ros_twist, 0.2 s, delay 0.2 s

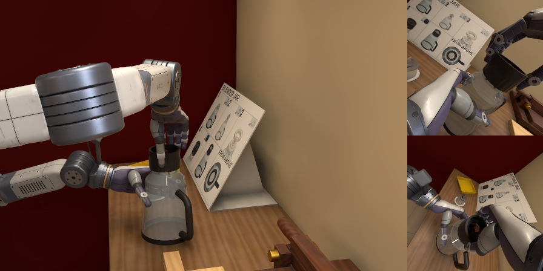R 603 -216 197, 0 0 -100, 70 71 0, 63, tips 15 9 124, 22 87 125, 4 87 125, -13 80 122, -27 82 109. L 606 -210 97, 14 -93 -34, -99 -15 0, 96, tips 16 12 123, 21 -103 125, 4 -100 125, -12 -101 121, -28 -105 101. Base. Camera 12 -1028 541, 63 72 -29, 75 -66 -2

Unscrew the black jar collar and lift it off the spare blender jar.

right_twist: {linear: {x: -0.002, y: 0.000, z: 0.001}, angular: {x: 0.02, y: 0.03, z: 1.88}}
right_gripper: {position: 0.047}
right_thumb: {thumb_x: 0.000, thumb_y: 0.000, thumb_z: 0.000}
right_index: {index_x: 0.000, index_y: 0.000, index_z: 0.000}
right_middle: {middle_x: 0.000, middle_y: 0.000, middle_z: 0.000}
right_ring: {ring_x: 0.000, ring_y: 0.000, ring_z: 0.000}
right_little: {little_x: 0.000, little_y: 0.000, little_z: 0.000}
left_twist: {linear: {x: 0.000, y: 0.000, z: 0.000}, angular: {x: 0.00, y: 0.00, z: 0.00}}
left_gripper: {position: 0.084}
left_thumb: {thumb_x: -0.006, thumb_y: 0.005, thumb_z: 0.000}
left_index: {index_x: 0.000, index_y: 0.000, index_z: 0.000}
left_middle: {middle_x: 0.000, middle_y: 0.000, middle_z: 0.000}
left_ring: {ring_x: 0.000, ring_y: 0.000, ring_z: 0.000}
left_little: {little_x: 0.000, little_y: 0.000, little_z: 0.000}
cmd_vel: {linear: {x: 0.000, y: 0.000}, angular: {z: 0.00}}
